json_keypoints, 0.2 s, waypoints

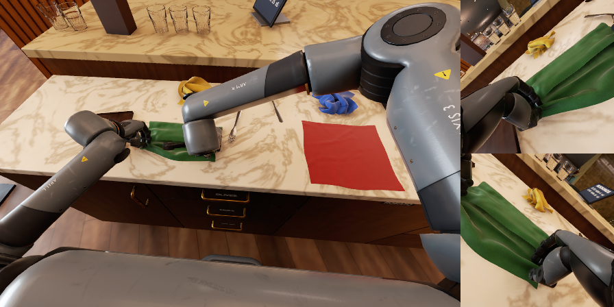R 473 107 16, -1 0 -100, 100 1 -1, 14, tips 17 30 123, 25 61 125, 6 59 125, -13 57 121. L 481 336 14, 0 0 -100, -100 0 0, 0, tips 18 -46 118, 25 -59 123, 6 -58 122, -14 -60 121. Base. Head 5 56. Camera 120 6 529, 56 5 -83, 8 -100 0
{"right": {"points": [473.5, 107.1, 136.5, 455.7, 107.1, 16.6, 489.9, 107.4, 16.4], "thumb": [17.1, 29.8, 123.5], "index": [24.8, 61.4, 124.7], "middle": [5.6, 59.5, 124.6], "ring": [-13.4, 56.8, 121.5]}, "left": {"points": [480.8, 335.8, 134.5, 471.3, 336.1, 14.4, 491.3, 336.1, 14.5], "thumb": [17.8, -45.8, 118.3], "index": [24.7, -59.2, 122.8], "middle": [5.6, -57.8, 121.8], "ring": [-13.7, -59.9, 121.0]}, "base": [0.0, 0.0, 0.000], "head": [0.083, 0.974]}

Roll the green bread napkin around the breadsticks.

{"right": {"points": [473.5, 106.9, 132.3, 458.6, 106.2, 12.5, 484.9, 106.5, 12.1], "thumb": [17.1, 33.7, 123.5], "index": [24.8, 56.4, 124.7], "middle": [5.6, 54.5, 124.6], "ring": [-12.4, 50.8, 120.9]}, "left": {"points": [481.6, 336.3, 133.0, 471.7, 336.6, 13.0, 491.7, 336.7, 13.0], "thumb": [19.8, -57.4, 113.6], "index": [23.7, -47.7, 118.7], "middle": [5.6, -55.0, 121.3], "ring": [-13.8, -57.5, 121.0]}, "base": [-0.2, 0.0, 0.000]}
